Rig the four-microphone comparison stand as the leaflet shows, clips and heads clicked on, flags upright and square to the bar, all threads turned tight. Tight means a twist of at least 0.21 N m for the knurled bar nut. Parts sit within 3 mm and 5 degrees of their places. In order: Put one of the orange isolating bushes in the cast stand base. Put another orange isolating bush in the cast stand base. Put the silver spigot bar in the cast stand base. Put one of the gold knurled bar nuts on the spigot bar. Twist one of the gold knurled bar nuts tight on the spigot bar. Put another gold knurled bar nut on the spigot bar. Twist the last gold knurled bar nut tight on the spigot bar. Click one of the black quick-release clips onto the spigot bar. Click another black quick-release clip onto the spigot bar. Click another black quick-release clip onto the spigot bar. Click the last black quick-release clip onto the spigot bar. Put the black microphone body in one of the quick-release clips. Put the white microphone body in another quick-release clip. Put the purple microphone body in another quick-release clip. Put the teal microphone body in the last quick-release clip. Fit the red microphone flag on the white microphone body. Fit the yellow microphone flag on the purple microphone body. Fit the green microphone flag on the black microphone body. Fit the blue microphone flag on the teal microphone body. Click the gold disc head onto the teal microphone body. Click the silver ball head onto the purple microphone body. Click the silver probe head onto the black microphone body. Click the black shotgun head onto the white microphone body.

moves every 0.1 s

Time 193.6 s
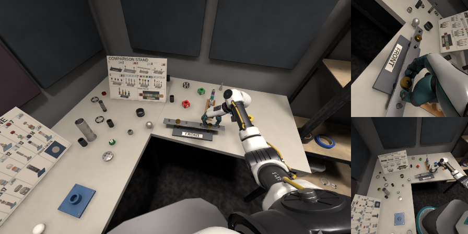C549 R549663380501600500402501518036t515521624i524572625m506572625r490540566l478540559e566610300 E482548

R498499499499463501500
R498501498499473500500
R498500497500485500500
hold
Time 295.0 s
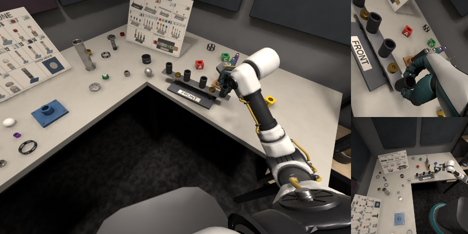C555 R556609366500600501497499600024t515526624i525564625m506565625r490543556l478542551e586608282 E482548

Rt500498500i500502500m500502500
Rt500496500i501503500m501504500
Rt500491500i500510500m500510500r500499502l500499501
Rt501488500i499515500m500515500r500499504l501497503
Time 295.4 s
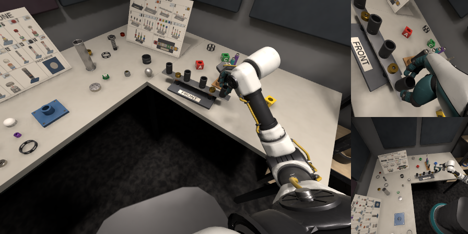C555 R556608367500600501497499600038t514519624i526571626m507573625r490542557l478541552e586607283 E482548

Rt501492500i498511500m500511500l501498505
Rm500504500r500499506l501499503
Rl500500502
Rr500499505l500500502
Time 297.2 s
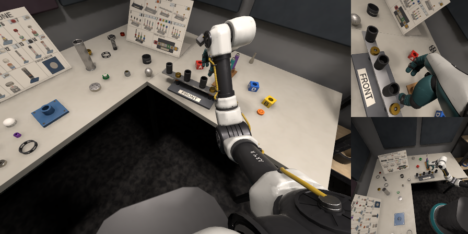C555 R535597386499600500483500599050t515514624i524580626m507580625r490540566l479539560e546603306 E482548

R455492540501492499500
R455493540501492499500
R460493536501493500500
R467494528501495500500
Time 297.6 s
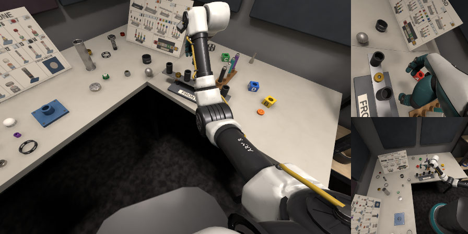C555 R518594402500600499473501596050t515514624i524580626m507580625r490540566l479539560e529590314 E482548

R480496517501497500500
R490497508
hold
hold
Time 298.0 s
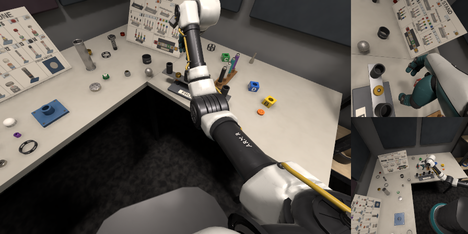C555 R513594407500600499470500595050t515514624i524580626m507580625r490540566l479539560e526585316 E482548

hold
hold
B498495500
B495488500
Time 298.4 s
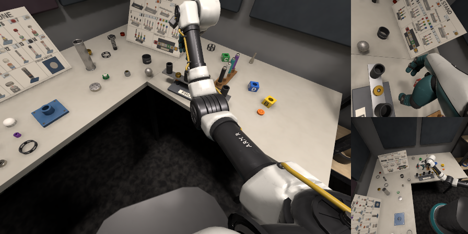C555 R513594407500600500470500595050t515514624i524580626m507580625r490540566l479539560e527585316 E482548

B490479500
B486471500
R503498498 B483464500
B481458500
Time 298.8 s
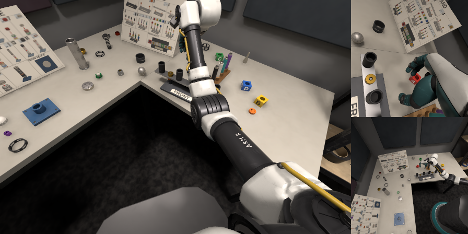C555 R514593406500600500470500596050t515514624i524580626m507580625r490540566l479539560e527585316 E482548

B480456500
B479454500
B480456500
B481458500
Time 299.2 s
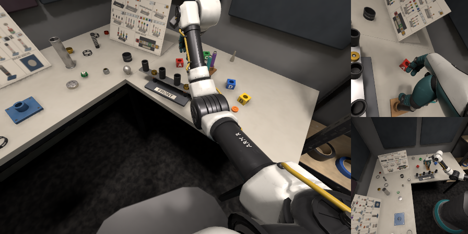C555 R513594407500600500470500595050t515514624i524580626m507580625r490540566l479539560e526585316 E482548

B483463500
B486469500
B489477500
B494486500
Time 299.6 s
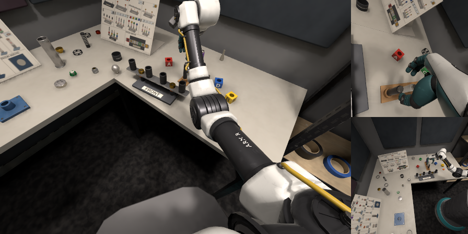C555 R513594407500600500470500595050t515514624i524580626m507580625r490540566l479539560e524585316 E482548

hold
hold
hold
hold
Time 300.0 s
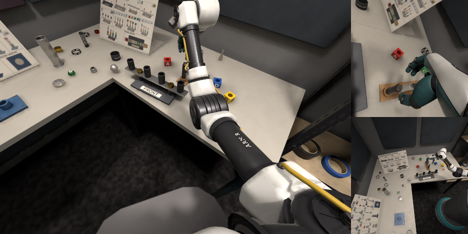C555 R513594407500600500470500595050t515514624i524580626m507580625r490540566l479539560e526585316 E482548

hold
R505505498t500505500i500495500m500495500
R506511498500501500500
R504511498i500495500m500495500
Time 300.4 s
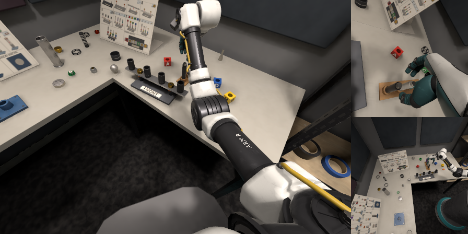C555 R515596407500600500471500596044t515517624i524576626m507576625r490540566l479539560e527587315 E482548

Rt500503500m500499500
Rt500511499i499494499m500495499r500500498l500500498
Rt500502500i500498500m500498500r500500499l501500500
Rt500508499i500495499m500494499r500500498l501500498
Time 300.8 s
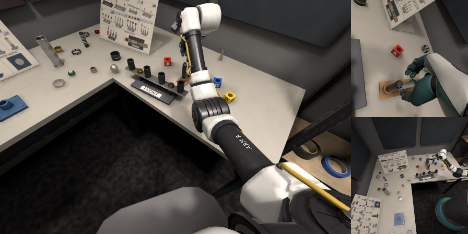C555 R515597406500600500471500596032t516525624i523571625m506572625r490540565l479539559e527588315 E482548

R499503499t499495501i500502501m500502501r500500501l500500501
R498512500501500500500i500502500l500500501
R497522500
R498525499t500498500m500501500
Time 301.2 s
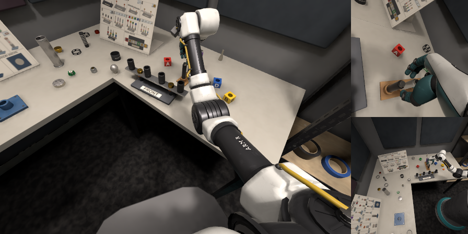C555 R515602407500600500471500596037t515521625i524573625m507573626r490540566l479539560e527590314 E482548

R499525499
R499522499
R499517499
R499508499
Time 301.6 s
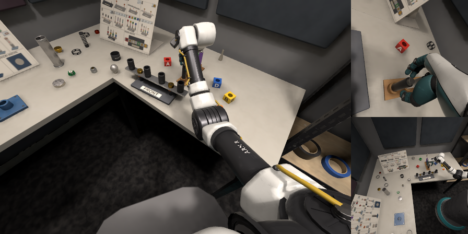C555 R514611407500600500471500596038t515520624i524573625m507573625r490540566l479539560e528594311 E482548

hold
hold
Rt500506500i500496500m500495500
hold
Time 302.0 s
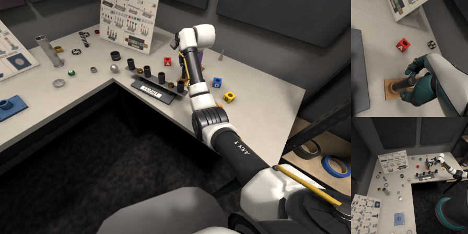C555 R514612407500600500471500596033t515523624i524571625m507571625r490540566l479539560e528594311 E482548

Ri500496500m500495500
Rt500504500i500496500m500495500
Rt500504500i500496500m500495500
Rt500504500i500496500m500495500
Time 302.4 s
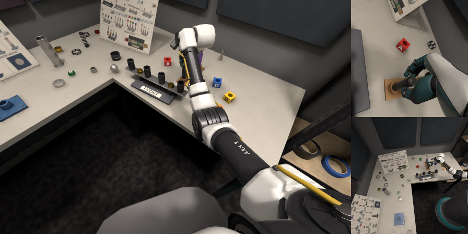C555 R514612407500600500471500596022t515528624i524566625m506565625r490540566l479539560e528594311 E482548

Rt500504500i500496500m500495500
Rt500504500i500496500m500495500
Rt500500499i500496500m500494500
Rt500500499i500495500m500500499
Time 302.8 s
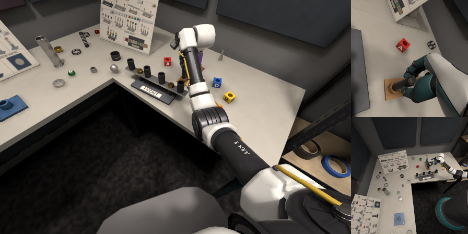C555 R514612407500600500471499596017t515529625i524562625m507560626r490540566l479539560e528594311 E482548

Ri500495500
Ri500500499m500498499
Rt501508499i499498499m500494499r500500499l500500499
Rt501514497i499495498m499492498r500500497l501500497
